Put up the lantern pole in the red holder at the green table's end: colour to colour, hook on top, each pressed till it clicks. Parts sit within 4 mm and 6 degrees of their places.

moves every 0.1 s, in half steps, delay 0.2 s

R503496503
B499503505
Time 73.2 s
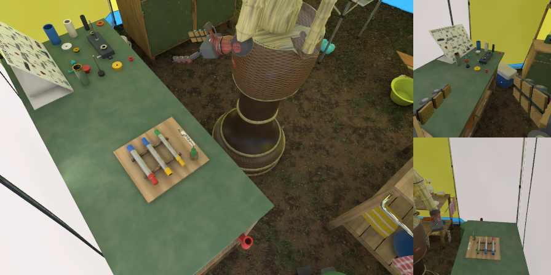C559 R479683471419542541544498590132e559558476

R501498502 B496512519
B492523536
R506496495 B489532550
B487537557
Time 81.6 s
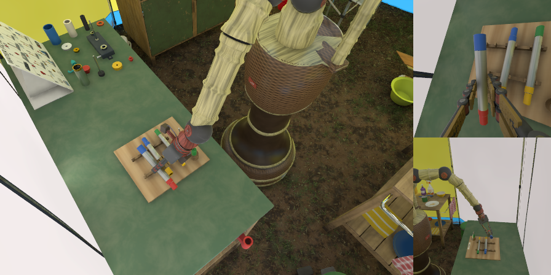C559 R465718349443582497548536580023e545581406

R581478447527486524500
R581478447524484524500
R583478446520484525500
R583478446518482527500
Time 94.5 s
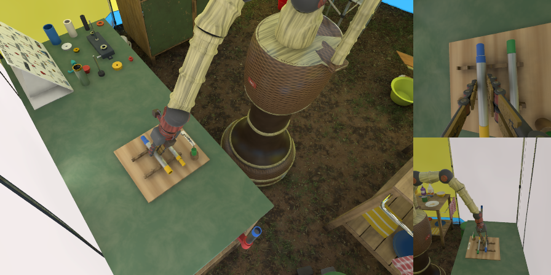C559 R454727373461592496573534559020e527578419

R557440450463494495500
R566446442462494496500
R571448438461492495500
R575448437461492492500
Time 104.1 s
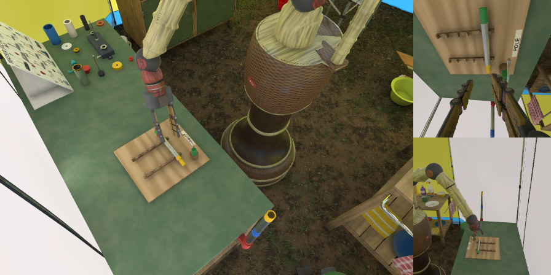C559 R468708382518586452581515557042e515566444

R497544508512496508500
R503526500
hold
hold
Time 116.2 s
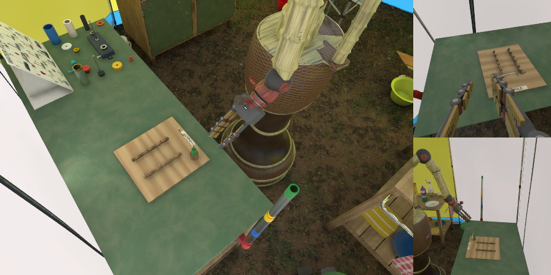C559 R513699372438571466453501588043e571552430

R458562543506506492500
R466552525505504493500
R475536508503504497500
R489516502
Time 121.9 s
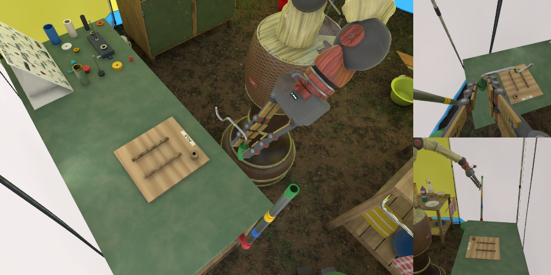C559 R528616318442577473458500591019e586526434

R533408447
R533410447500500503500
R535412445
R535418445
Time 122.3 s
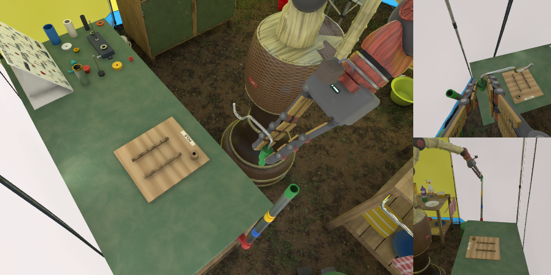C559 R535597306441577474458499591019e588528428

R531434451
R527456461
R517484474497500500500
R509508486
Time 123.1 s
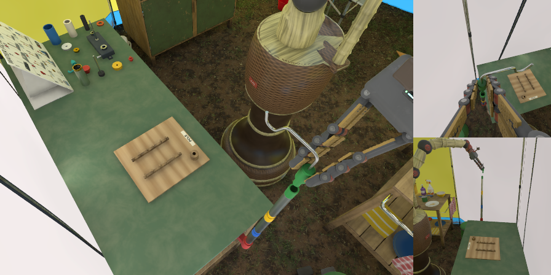C559 R543585292441576473458500591019e591535417

R505510503
R510524505
R508530506
R507526508
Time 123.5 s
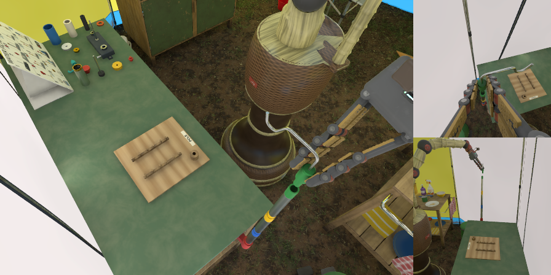C559 R544588292441576473458500591019e591535417

R501526507
R501528507
R500528506
R501526504
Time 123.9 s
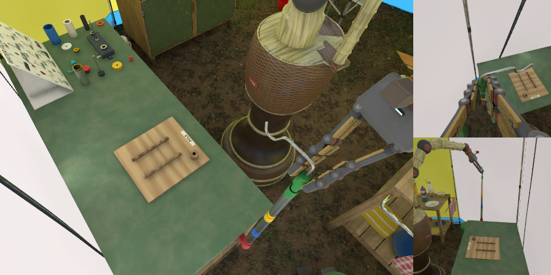C559 R545595293441576473458500591019e591535417

R501524504
R501520504
R501514504
R501514504502500499500
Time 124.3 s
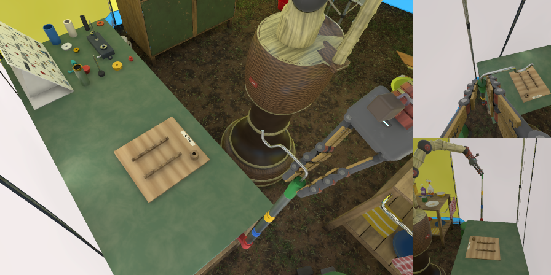C559 R545599293441576473458500591019e591535417

hold
hold
R500506503
R500498503
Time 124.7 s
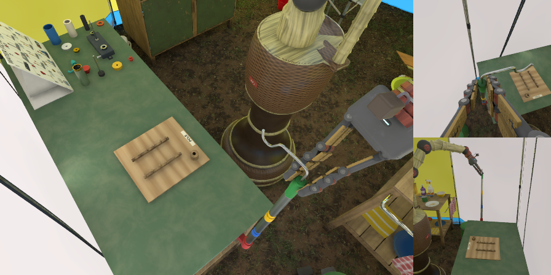C559 R545599293441576473458500591019e591535416

R500494503
R500492506
hold
hold
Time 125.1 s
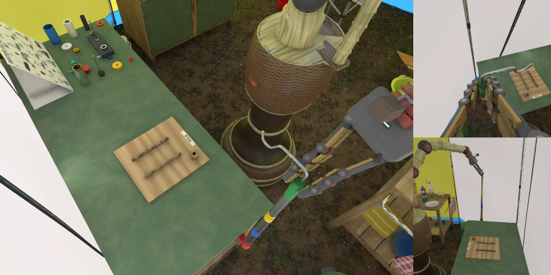C559 R544599292442577473458500591019e591535416

hold
hold
R502492506500500500514
hold
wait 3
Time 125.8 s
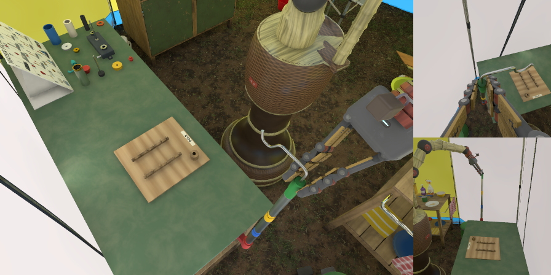C559 R544599293442577473458500591019e591535417

hold
hold
hold
hold
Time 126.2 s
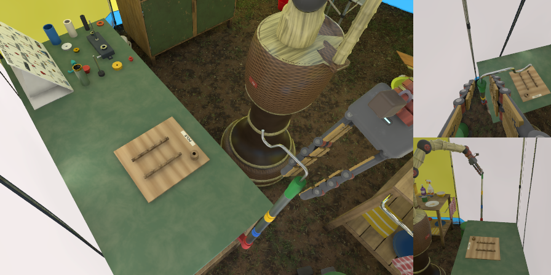C559 R545598293442577473458500591034e591535417

hold
hold
hold
R514480509
R525464513
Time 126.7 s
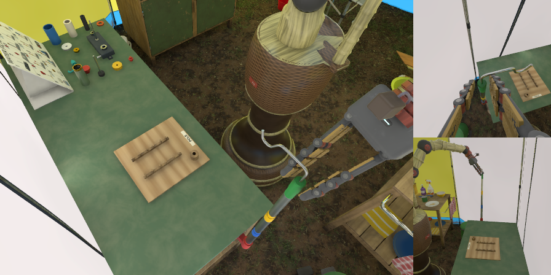C559 R545599293442577473458500591034e591535417

R531454518
R534458523
R538464531
R543474540
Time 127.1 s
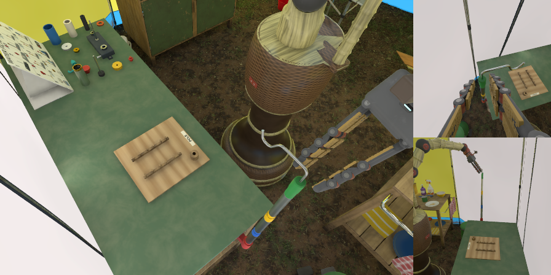C559 R551591296442576473458500591034e594532420

R549478550
R553478554
R546480550
R536486538
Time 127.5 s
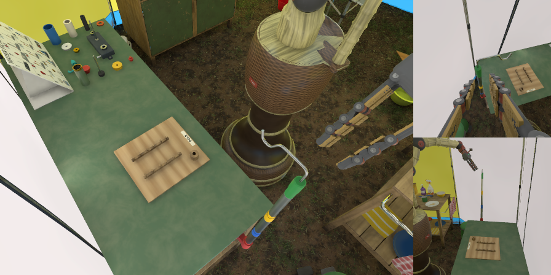C559 R561587305441576472458500591034e597527430

R519494521
hold
hold
hold
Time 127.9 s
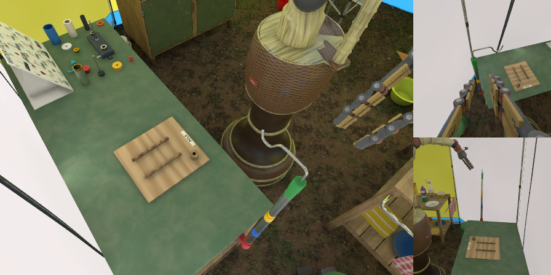C559 R565585310442576473458500591034e598525433

hold
hold
R504494507
R504494507
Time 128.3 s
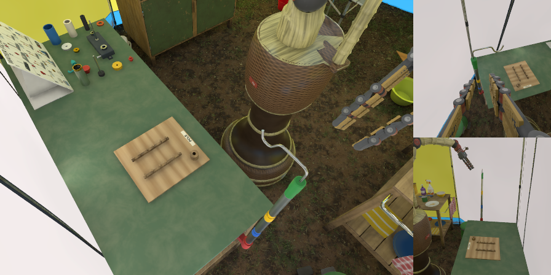C559 R565585310442577473458500591034e598525433

hold
hold
hold
hold
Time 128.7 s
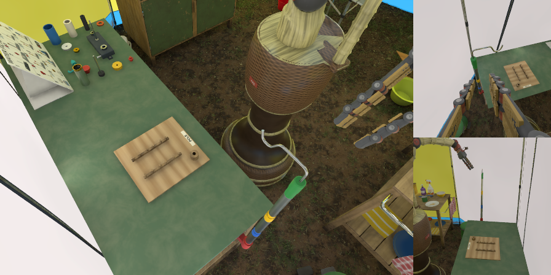C559 R566585310442577473458500591034e599525434

hold
hold
hold
hold
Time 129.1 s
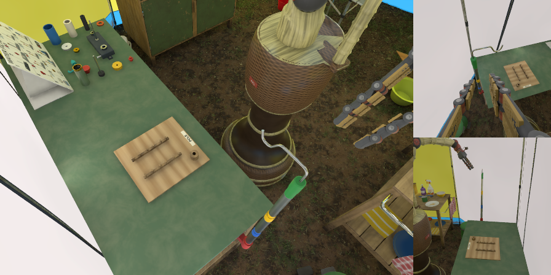C559 R566585310442577473458500591034e599525434

hold
hold
hold
hold
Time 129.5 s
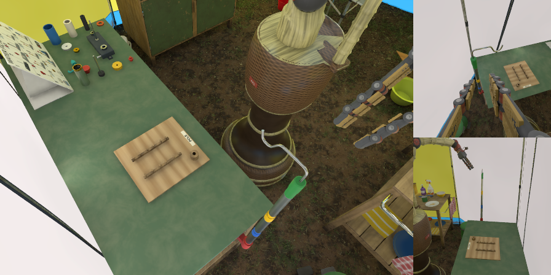C559 R566585310442577473458500591034e599525434

done
